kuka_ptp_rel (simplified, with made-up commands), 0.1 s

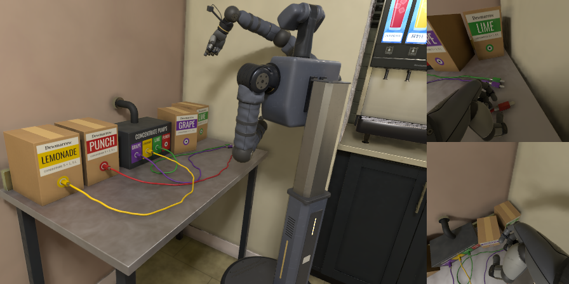R joints 126 -9 -83 70 97 -85 118, 455 228 543, -8 54 -84, 89 -34 -30, 16, tips 16 25 106, 17 68 108, 6 43 74, -10 40 66, -22 39 60. L joints 6 -2 -55 100 -35 -81 100, 437 -72 34, 29 -38 -88, -80 -61 0, 16, tips 17 -25 107, 17 -69 108, 6 -44 74, -10 -40 66, -21 -40 59. Torso joints 869. Base. Camera -729 903 523, 80 -52 -30, -52 -85 8

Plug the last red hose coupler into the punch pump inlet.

R: PTP_REL {A1 -0.06, A2 -0.03, A3 -0.03, A4 -0.12, A5 -0.01, A6 0.02, A7 -0.10}
R: GRIP(15.2)
L: PTP_REL {A1 0.88, A2 0.26, A3 0.43, A4 -1.73, A5 1.30, A6 2.09, A7 -0.44}
L: GRIP(15.6)
